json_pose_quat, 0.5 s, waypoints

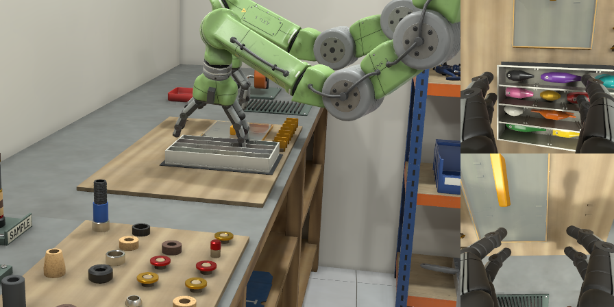R 524 -345 869, 0 0 -100, 100 -10 0, 89, tips 18 -53 147, 18 52 146, -18 52 147, -18 -52 147. L 516 -67 857, 10 -31 -95, -99 8 -13, 126, tips 18 74 147, 18 -74 147, -18 -74 146, -18 74 146. Base. Camera 320 1562 1262, 9 -96 -26, -99 -10 3
{"right": {"position": [0.524, -0.345, 0.869], "rotation": [0.001, -0.741, -0.672, 0.000], "gripper": 0.089, "thumb": [0.018, -0.053, 0.147], "index": [0.018, 0.052, 0.146], "middle": [-0.018, 0.052, 0.147], "ring": [-0.018, -0.052, 0.147]}, "left": {"position": [0.516, -0.067, 0.857], "rotation": [0.069, 0.661, -0.732, 0.148], "gripper": 0.126, "thumb": [0.018, 0.074, 0.147], "index": [0.018, -0.074, 0.147], "middle": [-0.018, -0.074, 0.146], "ring": [-0.018, 0.074, 0.146]}, "base": [0.000, 0.000, 0.000]}

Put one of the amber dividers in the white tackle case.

{"right": {"position": [0.523, -0.345, 0.869], "index": [0.018, 0.052, 0.147]}, "left": {"position": [0.515, -0.068, 0.881], "rotation": [0.068, 0.661, -0.732, 0.150], "thumb": [0.018, 0.074, 0.146], "middle": [-0.018, -0.074, 0.147], "ring": [-0.018, 0.074, 0.147]}}
